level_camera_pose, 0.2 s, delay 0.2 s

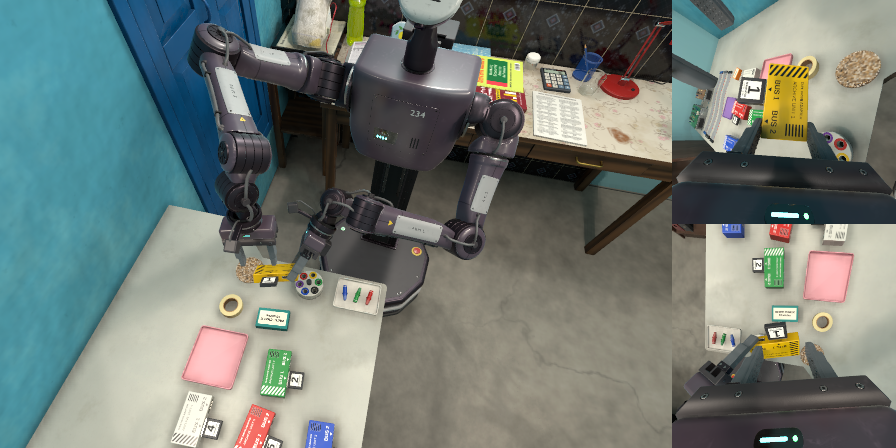R -157 757 394, 7 98 -20, -100 7 0, 60. L -84 853 414, -51 65 -56, 0 65 76, 60. Camera 1004, 2 84 55, 100 -3 0
R461689348507598480400507500060 L479713353449565444500565576060

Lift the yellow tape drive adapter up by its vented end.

R463690348507598480400507500060 L478713355447565445504566575050
